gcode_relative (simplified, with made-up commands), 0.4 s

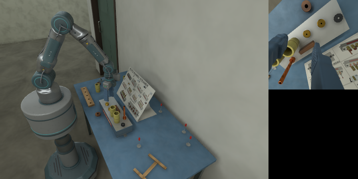R 440 -156 203, 0 -1 -100, 79 61 0, 58. Base. Camera 113 -1123 1009, 39 70 -60, 88 -47 1

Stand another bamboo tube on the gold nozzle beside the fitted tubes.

G91 G1 X3.3 Y95.3 Z-20.1 A0.1 B-0.2 C-3.2 S58.4
